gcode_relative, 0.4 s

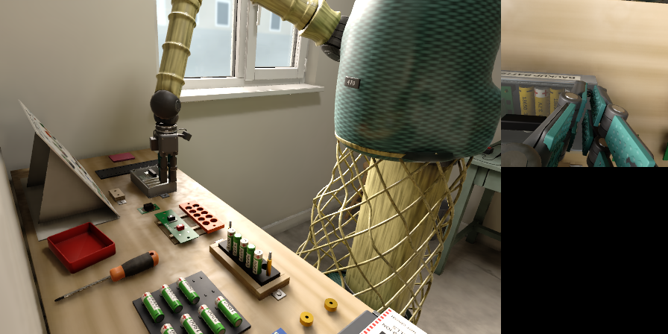R 700 -219 57, 1 1 -100, -1 100 1, 8. Base. Camera 872 729 484, -41 -83 -38, -91 42 6

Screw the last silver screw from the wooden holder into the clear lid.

G91 G1 X-5.3 Y-9.8 Z0.0 A0.6 B0.6 C-50.3 S0.0
